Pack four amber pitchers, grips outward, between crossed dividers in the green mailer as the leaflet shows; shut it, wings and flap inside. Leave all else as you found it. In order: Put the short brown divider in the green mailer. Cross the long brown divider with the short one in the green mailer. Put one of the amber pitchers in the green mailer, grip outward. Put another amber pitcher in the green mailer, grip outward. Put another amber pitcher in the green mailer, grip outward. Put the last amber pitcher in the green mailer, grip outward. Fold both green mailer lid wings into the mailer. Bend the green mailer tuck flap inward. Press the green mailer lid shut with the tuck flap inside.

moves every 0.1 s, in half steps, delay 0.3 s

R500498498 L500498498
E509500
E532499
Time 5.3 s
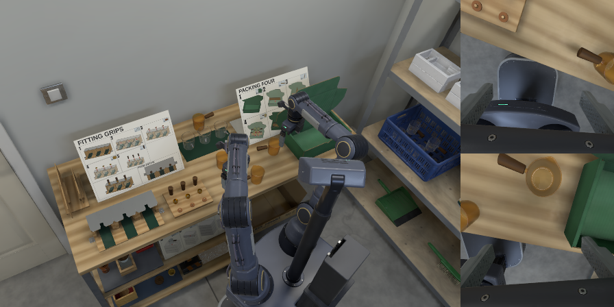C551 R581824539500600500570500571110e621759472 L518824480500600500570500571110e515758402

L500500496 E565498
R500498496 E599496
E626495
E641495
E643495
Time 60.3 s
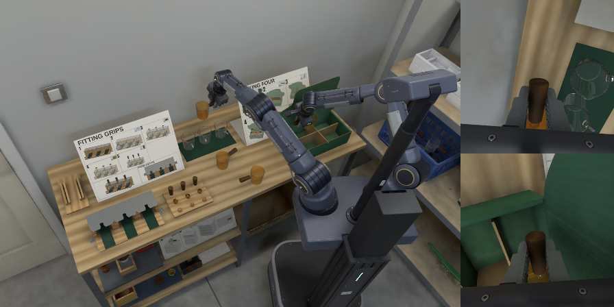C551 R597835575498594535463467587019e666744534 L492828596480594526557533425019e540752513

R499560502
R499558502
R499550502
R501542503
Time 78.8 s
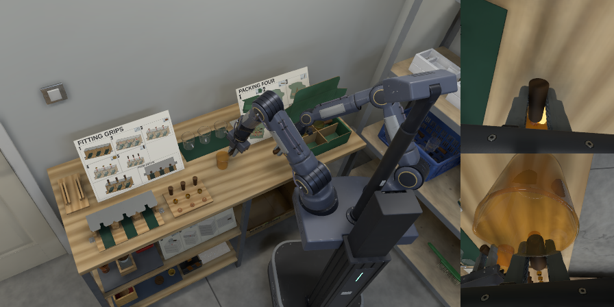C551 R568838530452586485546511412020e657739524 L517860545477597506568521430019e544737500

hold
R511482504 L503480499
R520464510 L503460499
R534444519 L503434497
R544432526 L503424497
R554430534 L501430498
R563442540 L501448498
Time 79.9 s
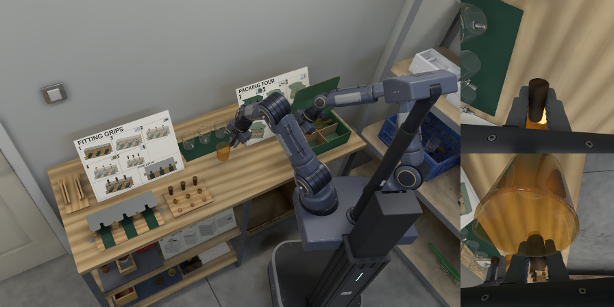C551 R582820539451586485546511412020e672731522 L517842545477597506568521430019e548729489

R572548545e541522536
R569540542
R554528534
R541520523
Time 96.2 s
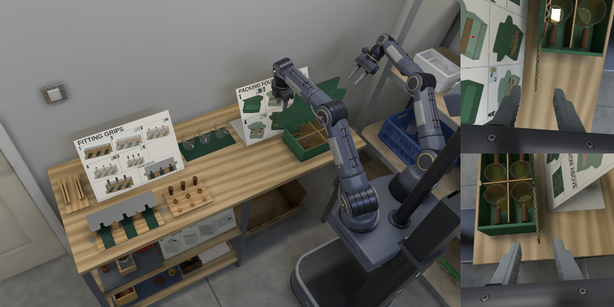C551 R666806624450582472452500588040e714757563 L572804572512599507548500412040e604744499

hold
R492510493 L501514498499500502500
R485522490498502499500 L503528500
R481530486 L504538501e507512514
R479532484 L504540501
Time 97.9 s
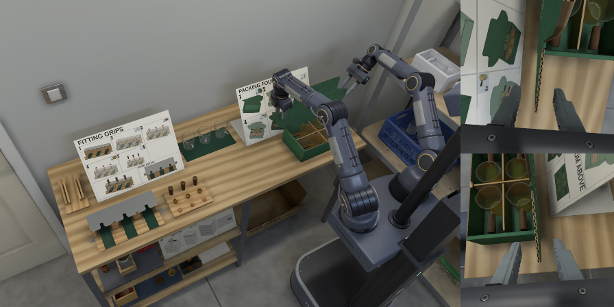C551 R659818619450582472452501588040e712755562 L573819573512599506548500412040e605746502

R501498496
R500498497500500500496 L500498497500500500496
hold
R500498497500500500496 L500500497500500500496
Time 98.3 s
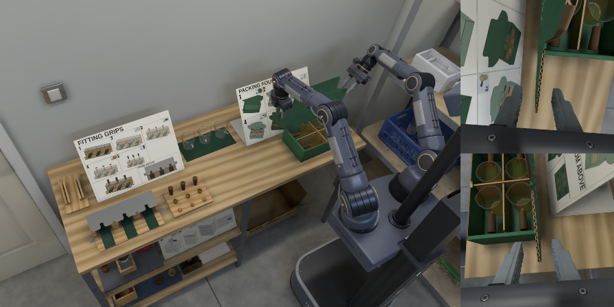C551 R659818619450582472452501588036e712755562 L573818573512599506548500412036e605746502

L501500496500500500496
R501498496503500500496 L501498496500500500496
L501498498500500500496
R500498497500500500496 L501498498500500500496
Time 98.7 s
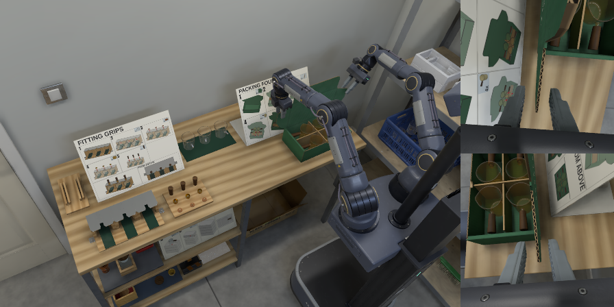C551 R659818619450582472452501588028e712756562 L573819573512599506548499412028e605746502

L500500497500500500496
R501500498500500500496 L500498497500500500496
L501498496500500500496
R501498496500500500496 L501498496501500498496
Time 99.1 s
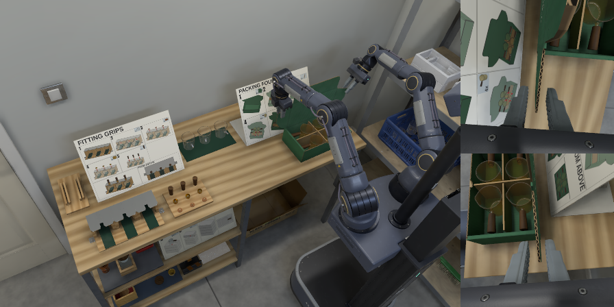C551 R658818619450582472452501588020e712755562 L573819573512599506548499412020e605746502

R500498497 L500498497503500500496
R500498497500500500497 L500500497500500500496
L501498498500500500497
R500498497500500500497 L501498498500500500497
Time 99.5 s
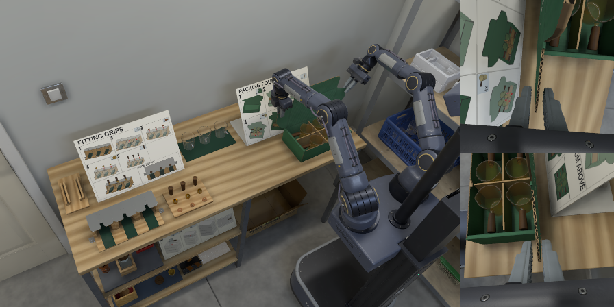C551 R659818619450582472452501588012e712755562 L573819573512599506548500412012e605746502

L500498497
L500500497500500500497
hold
hold
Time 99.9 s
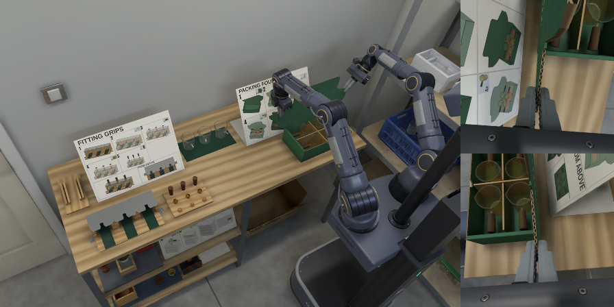C551 R659818620450582472452501588003e712755562 L573818573512599506548499412004e605746502

R501498496500500500497
hold
L501500496500500500505
R500498497500500500505
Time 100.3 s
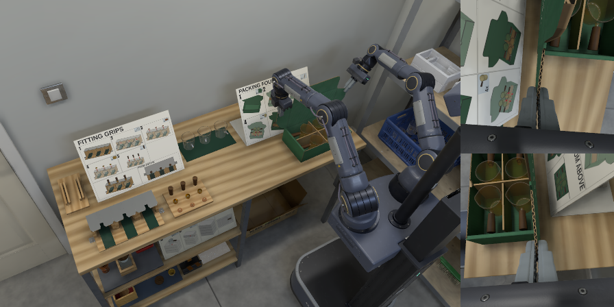C551 R659818620450582472452501588002e712755562 L573818573512599506548500412002e605746502

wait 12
R498496496
hold
hold
R501498493500508500500 L502500494500492500500
R503498487500518500500 L505500491500482500500
R504498483500528500500 L507500485502472501500
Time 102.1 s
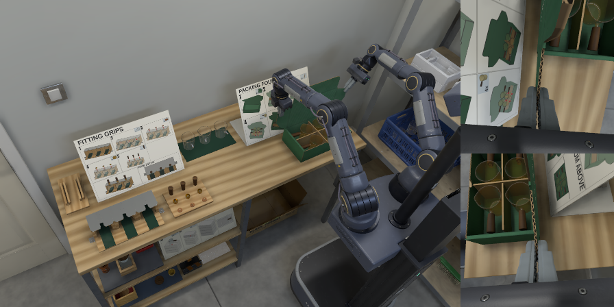C551 R659818620450582472453501588002e712755562 L573819573512599506548500412002e605746502

R504498480500534500500 L510500482500464500500
R503498479500536500500 L513500482500462500500
R501498477500536500500 L513500485500462500500
R500498479500536500500e506456463 L515502486500462500500
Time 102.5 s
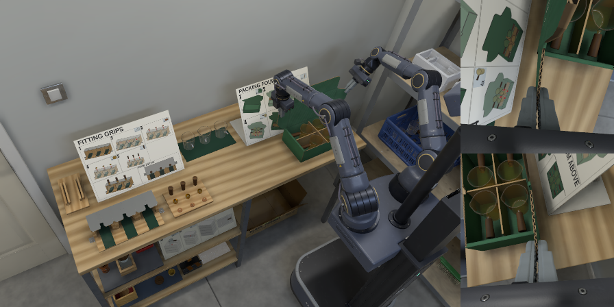C551 R660818617446582482469500595002e716746557 L575818571511599509563500422002e607742499

R498498477500536500500 L515502489500462500500
R497498476500538500500 L516502488499462502500e530488499
R496498478500538500500 L518502489497462500500e531492501
R494498479500536500500 L518502492498462499500e528492501
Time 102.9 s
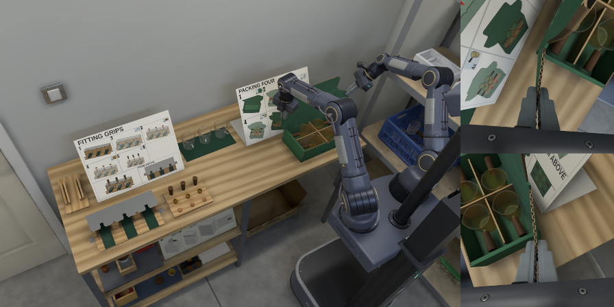C551 R660818614443582498495500600002e719737548 L577819568508599512582500442002e611737496

R494498479500536500500 L518502492500462500500e527492500
R493498478500536500500 L518502495500462500500e527494500
R491498479500536500500 L518502495500464500500e527496502
R490498481497536500500 L520502496500464500500
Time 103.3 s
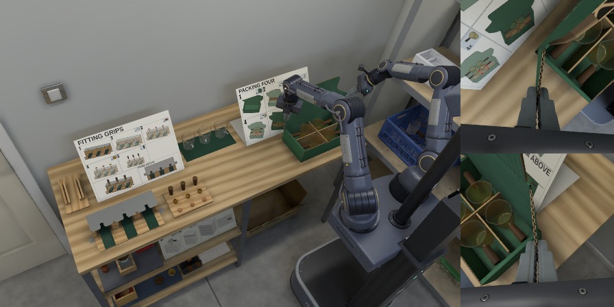C551 R660818610444582512519499598002e720731542 L580819567505599513593500463002e616735496

R487498481499536502500 L521502497500462500500
R487498481500536500500 L520502499500462500500
R486500483500536500500 L520502499498464499500
R485500484500536500500 L520502501498464499500
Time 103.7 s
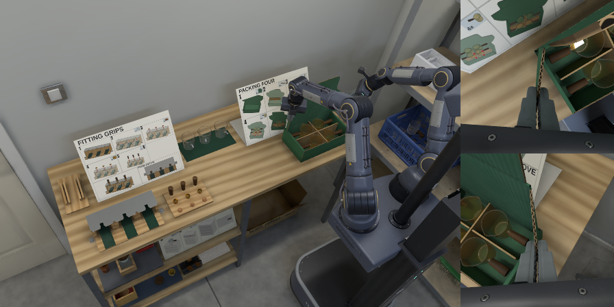C551 R658818606450582528548500588002e718725533 L584819566500599514600501493002e624733495

R485500484500536500500 L520502501500462500500
R485500481502536501500 L521502500503462500500
R486502480503534503500 L521504500506464502500
R489504480509532505500 L522506496510468504500
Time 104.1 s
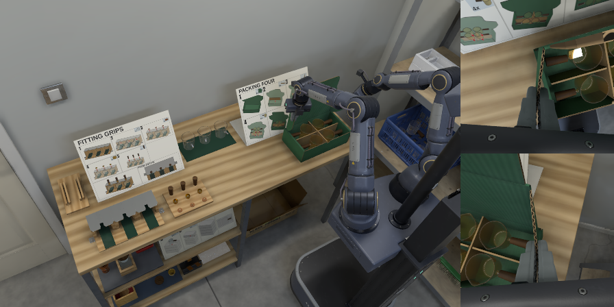C551 R656818603458582539567500574002e712722527 L588819566497599513599500516002e628733495

R493508478513528509500 L524510491514472505500
R500514473519520514500 L523516483522478508500e546484474
R507520471524512515500 L523522477526486512500e543478466
R512526471529506515500 L521528473529494515500e531476461
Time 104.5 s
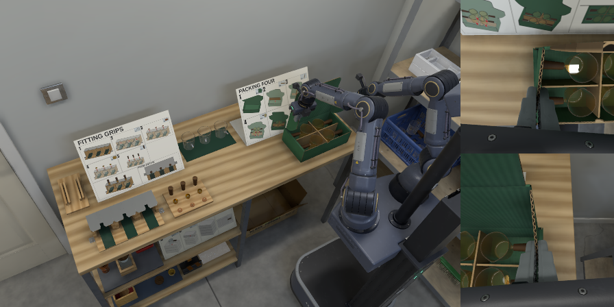C551 R654819599466578552584499555002e701720518 L592819565491598518591501541002e635732494

R512528474531502516500 L517530472531500516500
R511532475532500518500 L515534473532500518500
R510534477532498518500 L514536475531500519500
R508534478531500516500 L511538475530500518500
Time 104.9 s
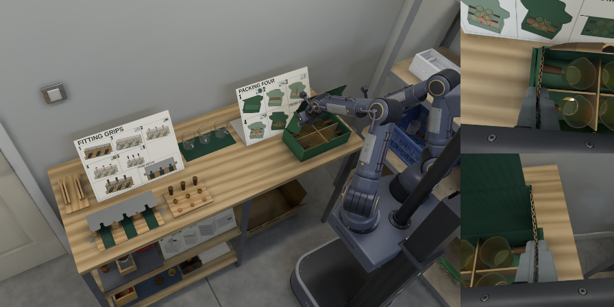C551 R656823593464563569588499547003e705720520 L596824561480591536587500549002e643727487

R508534478531500516500 L511538475528500517500
R506530484527498515500 L507532480524500513500
R505524486521498513500 L507526485518500510500
L505516491512500505500
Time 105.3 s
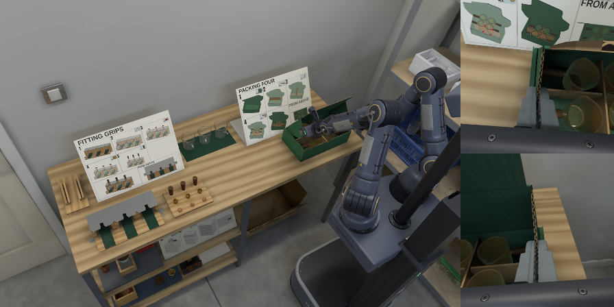C551 R659831588456537582588500547003e696732537 L599831556467574558587500549002e638723482

R500502494504500501500
R500498497
hold
L501500498500502500516
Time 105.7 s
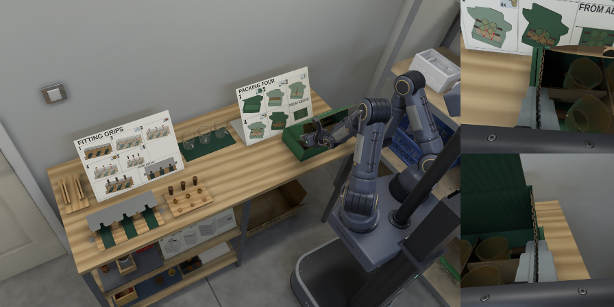C551 R660835587454526585588501547002e689741543 L600835554464567565587500549002e633725484

hold
hold
hold
L501500498
hold
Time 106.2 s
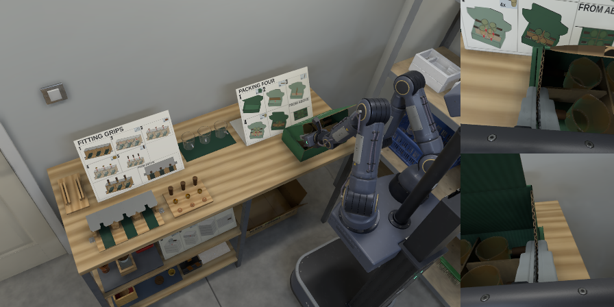C551 R660835587454526585588500547002e689742544 L600835554464567565587500548002e632725484

L501496496
L507484485
L517470472
L524458460497502500500
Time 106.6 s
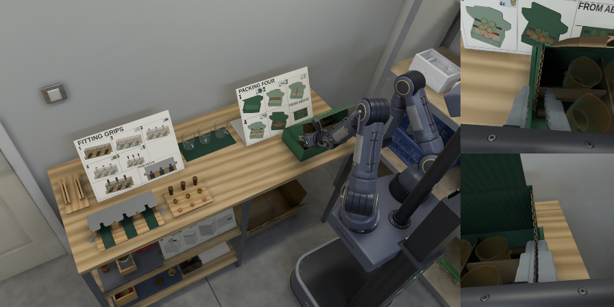C551 R660835587454526585588500547002e689741543 L600835554464567565588500548018e632725484

L529452454493504502540
L532452457483512504540
L536456462475520507540
L535460469472524508540
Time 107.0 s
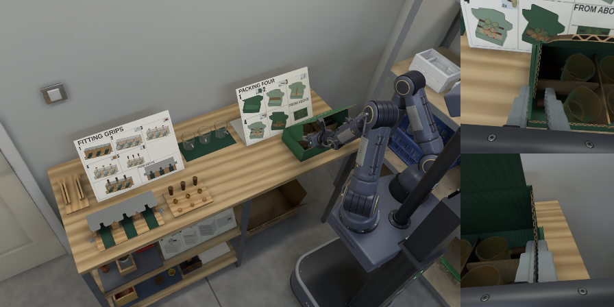C551 R660835587454526585588500547002e689741543 L604827547465568564588501547018e637719473

L534460474472526508540
L531456479472526508540
L530450484474528509538
L528442490474528509500
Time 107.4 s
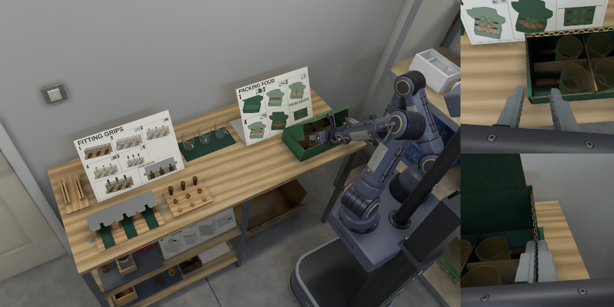C551 R660835587454526585588500547002e689741543 L612819540472578556594513530046e655717459

L525432495475530507500
L523422504476530509500
L521412510476530509500e499498486
L518404516479532509500e493496496
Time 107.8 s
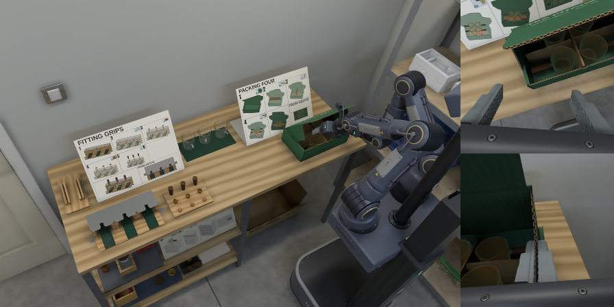C551 R660835587454526585588500547002e689741543 L618807538477586546597522507084e664718450

L517396523479532509500e482494505
L516402527481532507500e474494520
L514412533481532507500e473496534
L510434540482534505500e474500551
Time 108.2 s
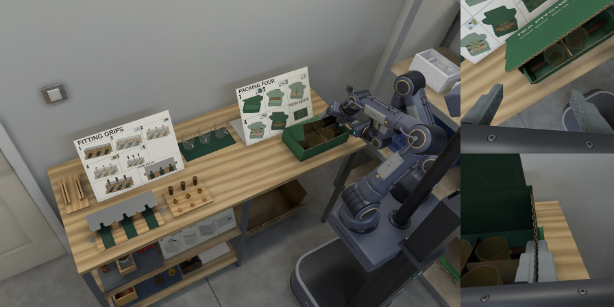C551 R660835587454526585588500547002e689741543 L622787541481591537594527481084e662718448

L506460545482534505500e476504564
L503490548482534503500e479510572
L501510554483536501500e480516581
L498534557482536500500
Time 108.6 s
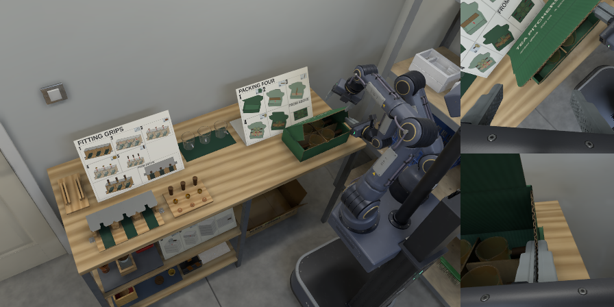C551 R660835587454526585588500547002e689741543 L624773548484594529587527459084e658717454

L496550560482534500500
L493566560483534498500
L491578562484534497500
L491588562486532495500
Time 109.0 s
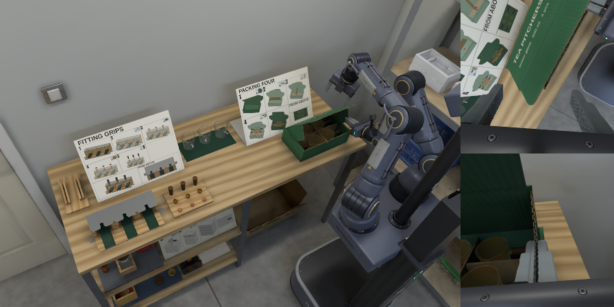C551 R660834587454526585588500547002e689741543 L624779561489598517571520432084e653722476

L491586556488528495500e477558584
L493568542493522496500
L495552527494516498500
L503530503495508496500
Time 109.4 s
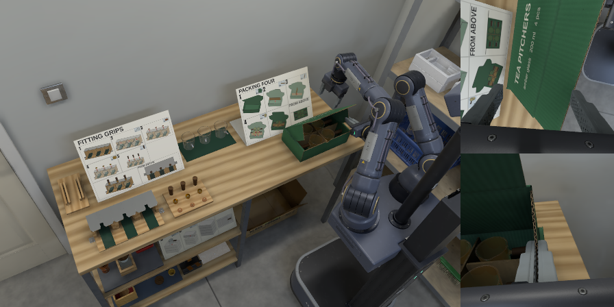C551 R660834587454526585588500548002e689741543 L622796574495600507554509416084e647733494

L511520481495502496500
L518518468494500498500
L517526465493500496500
L516534466491500495500
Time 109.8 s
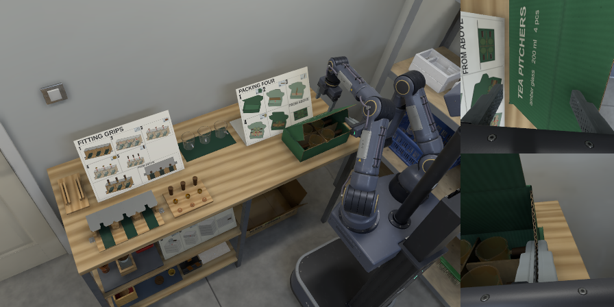C551 R660834587454526585588500548002e689741543 L623804576498600503547504412084e646737499

L514540472491500495500
R500496500500502500505 L510546479491500495500
L508550485493500496500
L504552490493500496500e503524524
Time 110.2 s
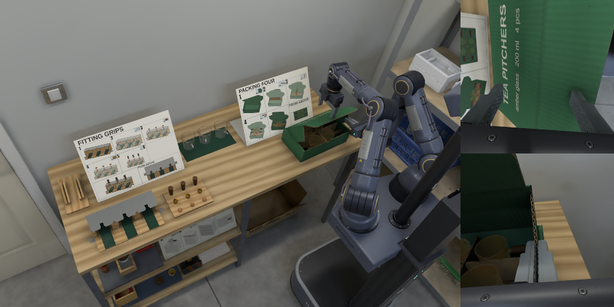C551 R660835586453526585588500548003e689742544 L626810571501600498547498412084e647736498

L500550497493500496500
L497550503493498496500
L495544506494498498500
L495534506496500499500
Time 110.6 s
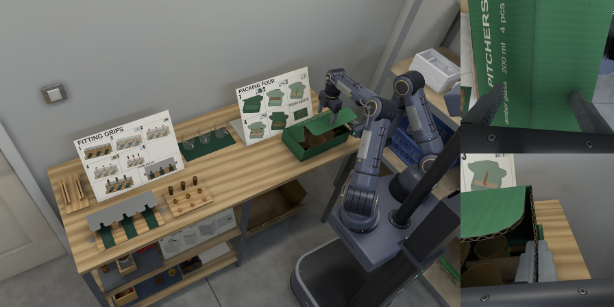C551 R660835586454527585588500548003e689742544 L627819569504600492547491412084e647738500

L495524506498500499500
L496514505
hold
L497506500502500501500
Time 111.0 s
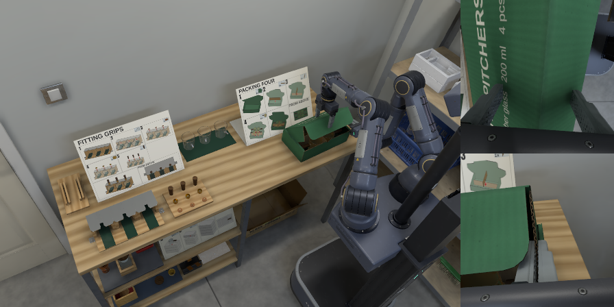C551 R660835587454527585588500548003e689741543 L626826571506599487547485413085e644745507

hold
hold
R501494498502500501515
hold
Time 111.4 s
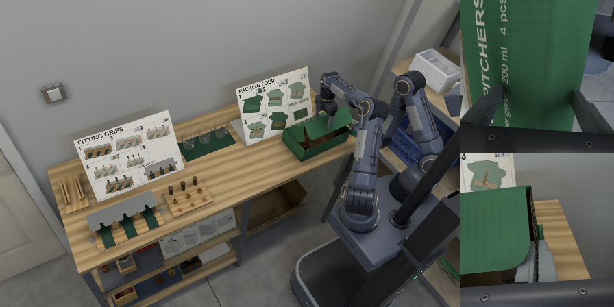C551 R660835587454527585588500548003e689741543 L626827571507599486547484413085e644746507

R501496498502502501500
hold
R497498492
R506492478
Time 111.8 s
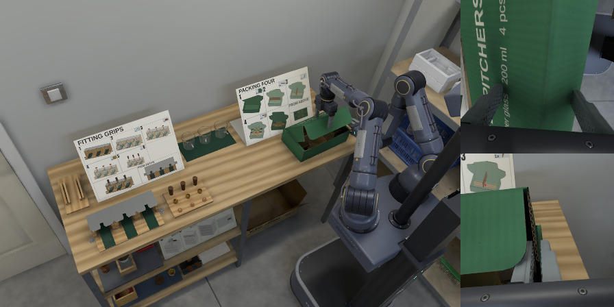C551 R660835587454526585588500548015e689741543 L625827571507599486547485413086e644746507

R514488459
R519488450500498497500 L502506501
R519496450497496492540
R510516461493494483540
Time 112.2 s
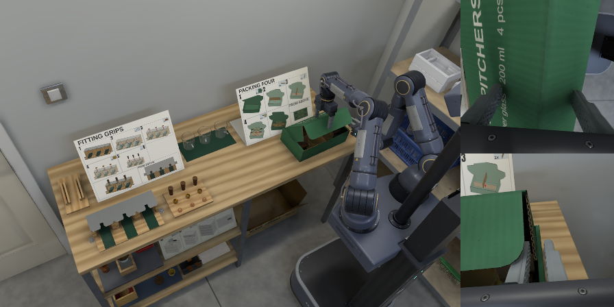C551 R662834584454526585588500547017e689741543 L625826571507599486547484413087e644746507

R501536469490490475540
R497536479488486471540
R500520484488484468540
R506498490488482468534
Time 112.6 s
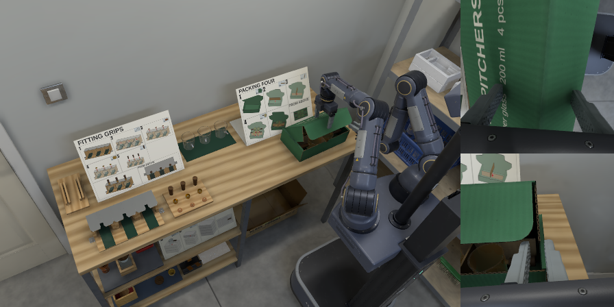C551 R664836575454534582585493552032e688739541 L625827571506599487547485413086e644746507

R511480494486480467500
R515466498488480468500 L500502500
R517458499487478470500
R517456499485476471500
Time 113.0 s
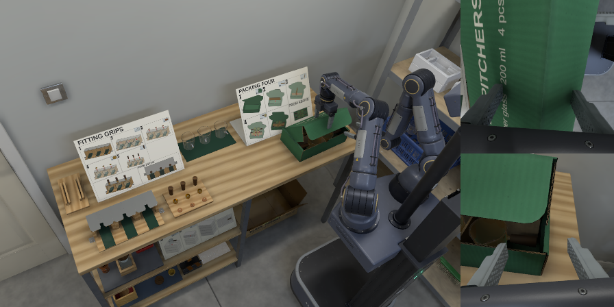C551 R665837573454552572575479563080e697729532 L625827571506599487547485413086e644746507

R516456500487474473500
R513460498488472474500
R508466497487472475500
R504470498486470477500
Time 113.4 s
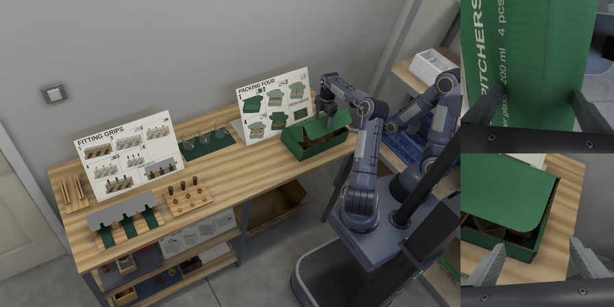C551 R668829574455567559557472577080e718718518 L625827571506599487547485413086e644746507

R506476500487470478500
R507486504487468481500
R506496508488466484500
R508508515486466488500e510514538
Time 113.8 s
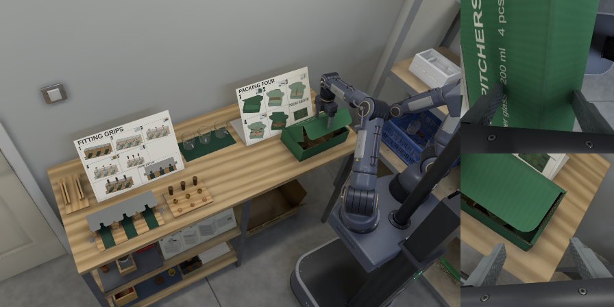C551 R669822574456579542534471589080e731716513 L625827571506599487547485413086e644746507

R509518521485466490500e493516547
R509530529485464493500
R511538533487464494500
R504542538487462497500
